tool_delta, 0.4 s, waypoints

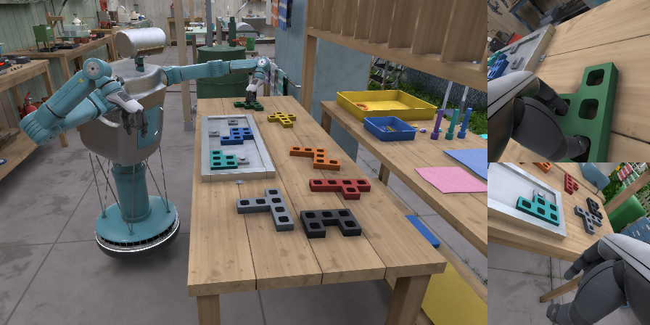R -357 389 1021, 0 100 0, 89 0 -45, 25, tips 15 19 124, 15 75 126, 6 43 74. L 40 515 1772, 0 100 0, 52 0 85, 16, tips 16 -26 124, 16 -69 125, 6 -43 72. Base. Camera 1380, 0 44 90, 100 1 0

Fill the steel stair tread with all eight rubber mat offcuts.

R500500500500500500501t500500500i500500500m500500500 L500495466500500498485t501490498i501510498m500500495 B500500500
